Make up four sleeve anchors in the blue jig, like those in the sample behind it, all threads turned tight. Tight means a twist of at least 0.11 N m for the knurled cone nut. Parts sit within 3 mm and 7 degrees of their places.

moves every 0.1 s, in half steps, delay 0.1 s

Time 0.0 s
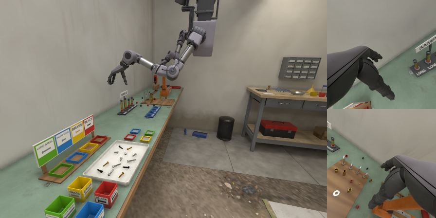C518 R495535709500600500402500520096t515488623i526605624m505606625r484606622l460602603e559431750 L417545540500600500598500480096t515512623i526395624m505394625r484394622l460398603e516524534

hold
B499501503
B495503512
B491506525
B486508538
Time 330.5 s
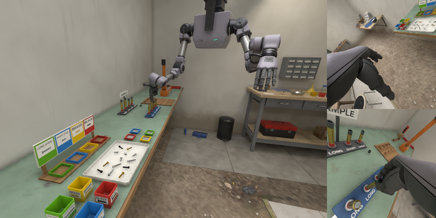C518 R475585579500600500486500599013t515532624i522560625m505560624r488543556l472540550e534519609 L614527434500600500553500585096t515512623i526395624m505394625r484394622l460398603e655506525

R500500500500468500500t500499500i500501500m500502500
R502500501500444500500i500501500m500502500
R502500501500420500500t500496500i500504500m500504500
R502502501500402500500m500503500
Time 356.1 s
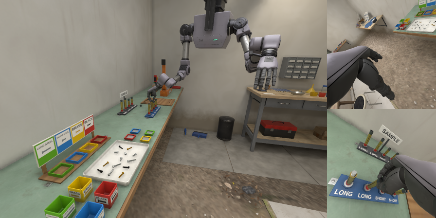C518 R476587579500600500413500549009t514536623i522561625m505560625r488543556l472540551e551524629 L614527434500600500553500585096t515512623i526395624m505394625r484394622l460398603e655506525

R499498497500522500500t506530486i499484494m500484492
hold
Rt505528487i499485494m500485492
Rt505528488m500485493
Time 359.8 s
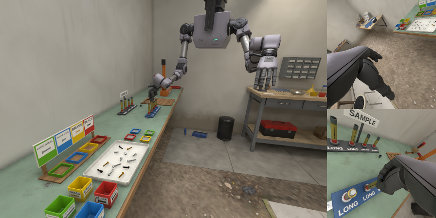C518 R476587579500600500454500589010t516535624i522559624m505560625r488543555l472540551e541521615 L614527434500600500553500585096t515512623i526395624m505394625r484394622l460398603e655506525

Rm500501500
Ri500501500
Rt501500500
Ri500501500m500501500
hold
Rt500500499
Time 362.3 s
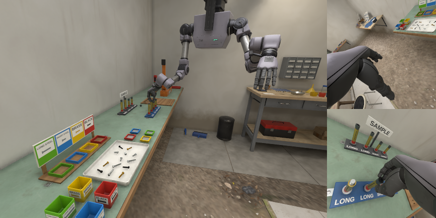C518 R476587579500600500424500565024t515527624i522566626m505566625r489540566l473538560e548523623 L614527433500600500553500585096t515512623i526395624m505394625r484394622l460398603e655506525

R499500502500416500500
R499498502499446502500
R499500502497480501500
R501500498
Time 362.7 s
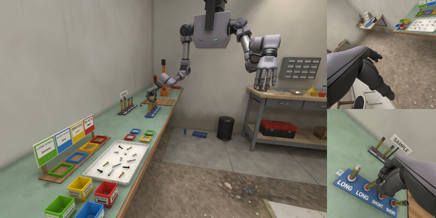C518 R476587579500600501401500516024t515527624i522566626m505566625r489540566l473538560e553524636 L614527434500600500553500585096t515512623i526395624m505394625r484394622l460398603e655506525

hold
R500500500500500500500
hold
Rt500501500i500498500m500498500
Rt500505500i499494500m500495500
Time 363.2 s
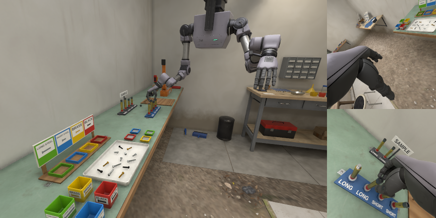C518 R476587579500600500401500515024t515527624i522566626m505566625r489540566l473538560e553524637 L614527434500600500553500585096t515512623i526395624m505394625r484394622l460398603e655506525

Rt500508500m500495500
Rt500504500i499494500m500495500
Rt500499500i500498500
Rt501510497i499492498m500495498r500500499l500500499
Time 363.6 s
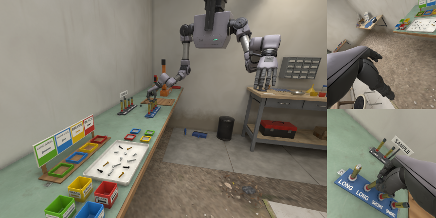C518 R476587579500600500401500515014t515532625i522562626m505560626r489540566l473538560e553524637 L614527434500600500553500585096t515512623i526395624m505394625r484394622l460398603e655506525

Rt502523492i499488495m500491495r500500497l500500497
Rt503531487i499484493m500488493
Rt503525489i499486494m500490494r500500497l500500497
Rt503521492i499488495m500492496r500500497l500500498
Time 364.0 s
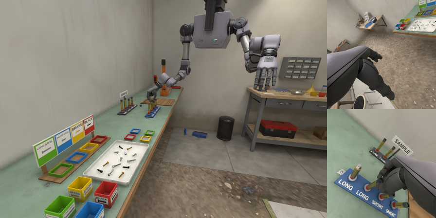C518 R476587579500600500401500515010t514534624i522560625m505558624r489540563l473538557e553524637 L614527434500600500553500585096t515512623i526395624m505394625r484394622l460398603e655506525

Rt503520492l500500498
Rr500500497l500500498
R498500499500502500500
R498500499500512500500r500501497l500501498
R500498500500524500500
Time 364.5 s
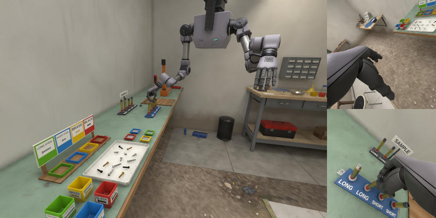C518 R476587579500600500401500515010t515534624i522560625m505558624r489540559l473538554e553524637 L614527434500600500553500585096t515512623i526395624m505394625r484394622l460398603e655506525

R503498499500530500500
R501500498500528500500t505521492i499487496m500491496r500501499l500501498
R501500498500518500500t506525490i499485495m500489495
R500498500t507528488i499484494m500487494r500501499
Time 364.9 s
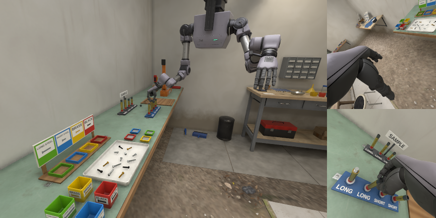C518 R476587579500600500406500534010t513534623i522560625m505559624r488541557l473539552e552524632 L614527434500600500553500585096t515512623i526395624m505394625r484394622l460398603e655506525

Rt507528487i499483493r500502499l500501499
hold
R500500500500504500500t506526488m500491495
R498498499500518500500
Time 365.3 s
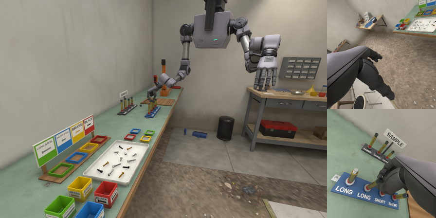C518 R476587579500600500407500537009t514535623i522561626m505557624r488543556l472540550e552524631 L614527434500600500553500585096t515512623i526395624m505394625r484394622l460398603e655506525

R499498497501532498500t506525489
R501498498501524498500
R501498498500510500500
hold
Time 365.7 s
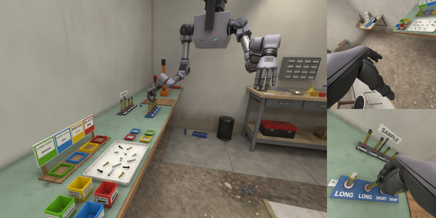C518 R476587579500600500414500551009t512535623i522560625m505558624r488543556l472540550e550524627 L614527433500600500553500585096t515512623i526395624m505394625r484394622l460398603e655506525

Rt509525489
hold
R500498500500506500500
R500498500502512501500
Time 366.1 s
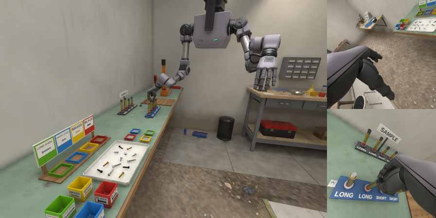C518 R476587579500600500414500552009t513535623i522561625m505557624r488543556l472540550e550524627 L614527434500600500553500585096t515512623i526395624m505394625r484394622l460398603e655506525

R500498500502510501500
hold
Rt510526489m500492496
hold
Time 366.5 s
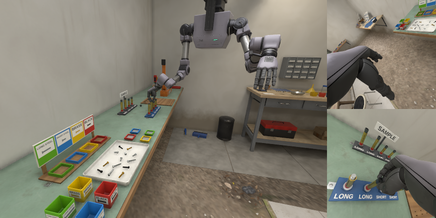C518 R476587579499600501417499556009t513535623i522561625m505557623r488543556l472540550e549524626 L614527434500600500553500585096t515512623i526395624m505394625r484394622l460398603e655506525

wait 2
Rt505513496i499491497m500496499
Rt499500500i500499500m500500501
Rt500499500i500501500m500501500
hold
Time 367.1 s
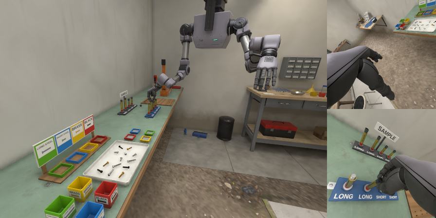C518 R476587579500600501417499556010t513534624i522561626m505557624r488543556l472540550e549524626 L614527434500600500553500585096t515512623i526395624m505394625r484394622l460398603e655506525

Rt501500499i500501499m500501499
Ri500501500m500501500
Rt501500500m500501500
Rt501500500
hold
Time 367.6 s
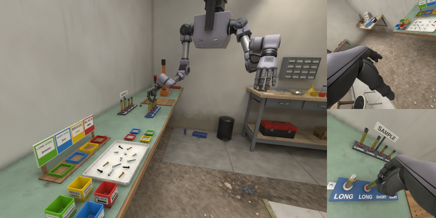C518 R476587579500600501417499556014t513532623i522564626m505559624r488543556l472540550e549524625 L614527434500600500553500585096t515512623i526395624m505394625r484394622l460398603e655506525

hold
R500500500499494497500t500496500i500503500m500504500r500499501l500500501
R500500500499486497500t501496501m500505501r500498505l500499504
R499500502500484500500m500505501r500499505l501498506
R500502500500478500500t501498501m500503501r500499505l501498506
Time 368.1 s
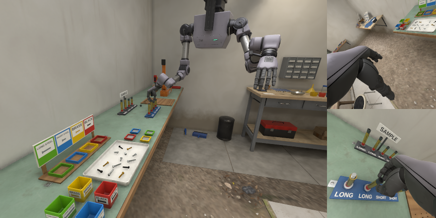C518 R476587579501600500414501551021t514529624i522566626m505563624r488542559l472540553e550524627 L614527434500600500553500585096t515512623i526395624m505394625r484394622l460398603e655506525

R500502500500450500500m500502501r500499505l500499504
R499500502500424500500r500499504l500499503
R501500504499444502500r500499503
R499498502497476501500r500499502
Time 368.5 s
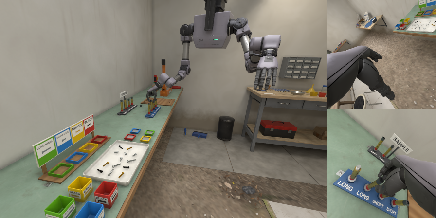C518 R476587579500600501401500514024t515527624i522567626m505566625r489541564l473538559e552524635 L614527434500600500553500585096t515512623i526395624m505394625r484394622l460398603e655506525

R501500498498496499500
hold
R500500500
hold
Rt500502500i500497500m500498500
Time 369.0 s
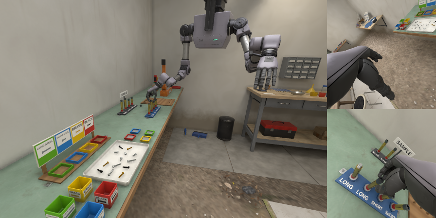C518 R476587579500600500400500510024t515527624i522567626m505566625r489540566l473537559e553524638 L614527434500600500553500585096t515512623i526395624m505394625r484394622l460398603e655506525

Rt500505500i499493500m500495500
R502500501t500505500m500495500
Rt500505500i499493499m500494500
Rt500502500i500497499m500495500
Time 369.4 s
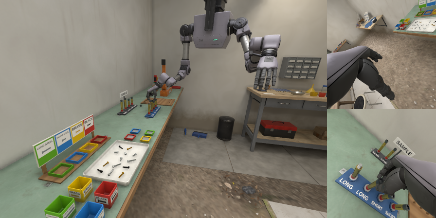C518 R476587579500600500401500510015t515531625i522561626m505561626r489540566l473537559e553524638 L614527434500600500553500585096t515512623i526395624m505394625r484394622l460398603e655506525

Rt501510497i499493498m500496498r500500499l500500499
R500500500500502500500t502518494i499490497m500494496r500500497l500500498
R500500500500512500500t503522491i499488495m500492495l500500497
R500500500500524500500t503520493r500500497
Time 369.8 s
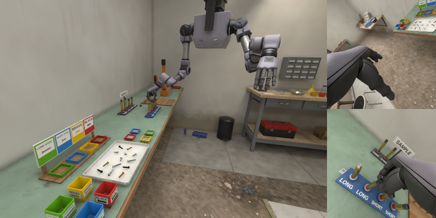C518 R476587579500600500401500512011t514533624i522560626m505558625r489540564l473537558e553524638 L614527434500600500553500585096t515512623i526395624m505394625r484394622l460398603e655506525

R501500498500530500500t503520493i499487495m500491496r500500497l500500498
R501498498500528500500t504521493i499486496m500490496l500500498
R500498500500518500500t505525490i499485495m500489495r500500497l500500498
R500500500t507527489m500488494l500501498
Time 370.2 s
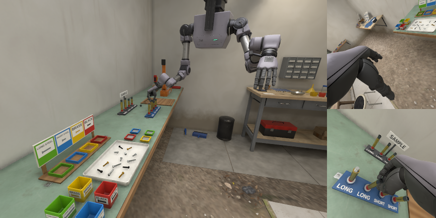C518 R476587579500600500405500531010t512533624i521559626m505559625r489540561l473537555e552524633 L614527433500600500553500585096t515512623i526395624m505394625r484394622l460398603e655506525

Ri499485494m500487494r500501497l500501498
Rt507526490i499486495m500488495l500501498
R500500500500502500500t507524491i499487495m500489495r500501498
R500500500500516500500t507522491m500490495r500501499l500501499
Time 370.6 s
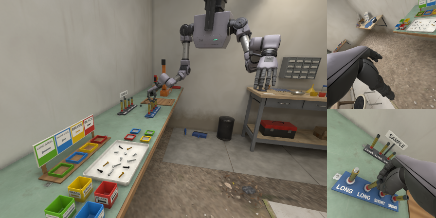C518 R476587579500600500405500532010t512533624i521558626m505559625r488541557l473538552e552524632 L614527434500600500553500585096t515512623i526395624m505394625r484394622l460398603e655506525

R500500500500530500500t508521493i499488496m500491496r500501499l500501499
R500500500500522500500t508520493i499489496r500502499l500501499
Rm500491496l500501499
R502500501501502498500t508519493i499489496m500492496
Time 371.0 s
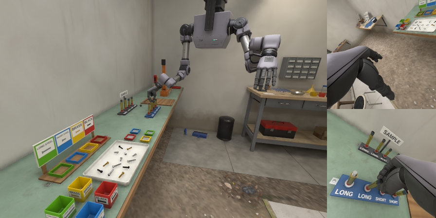C518 R476587579500600499411500545010t512533624i521559626m505558625r488543556l472540551e551524629 L614527433500600500553500585096t515512623i526395624m505394625r484394622l460398603e655506525

Rt508518494
Rm500494497
R500500500500502500500t507521493i499486495m500494497
R500500500500508500500
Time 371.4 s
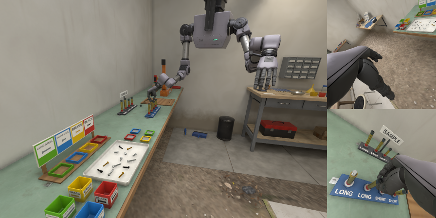C518 R476587579500600500411500545010t514533624i522560626m505557624r488543556l472540551e551524629 L614527434500600500553500585096t515512623i526395624m505394625r484394622l460398603e655506525

R501500498502512501500t507521492
R501500498502510501500m500495498
hold
hold
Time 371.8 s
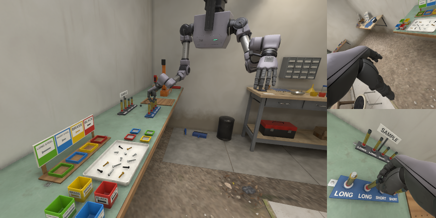C518 R476587579500600500414500551009t514534624i522560626m505556624r488543556l472540551e550524627 L614527433500600500553500585096t515512623i526395624m505394625r484394622l460398603e655506525

Rt505515495i499489496m500496498
Rt502505499i500496499m500499500
Rt500499500i500501500m500501500
hold
R500500500t501499500m500501500
Ri500501500m500501500
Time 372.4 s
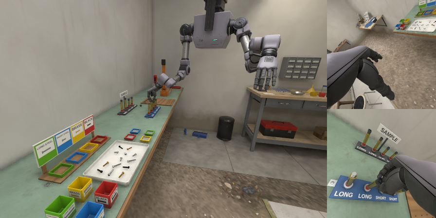C518 R476587579500600500414500551012t513532624i522562626m505558624r488543556l472540551e550524627 L614527434500600500553500585096t515512623i526395624m505394625r484394622l460398603e655506525

Rt501498500i500502500m500503500
Rm500502500
hold
Rt500501500
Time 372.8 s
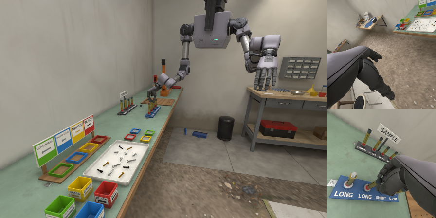C518 R476587579500600500414500551017t514530624i522564626m505560624r488543556l472540551e550524627 L614527434500600500553500585096t515512623i526395624m505394625r484394622l460398603e655506525

hold
hold
R500500500498492499500t500497500i500503499m500503500r500499502l500499501
R500500500498484499500t500496500m500505500r500499505l500499504
R499500502500484500500r500499505l501498506
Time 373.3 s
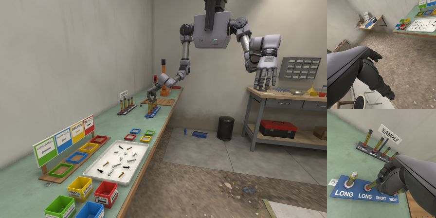C518 R476587579500600500412500548019t514530624i522566626m505562624r488542557l472540551e550524628 L614527433500600500553500585096t515512623i526395624m505394625r484394622l460398603e655506525

R499500502500480500500t501498500m500503501r500499505l501498505
R500500500500456500500r500499505l500499504
R501500503500430500500i500499500r500499504l500500503
R501500504500418500500r500499503
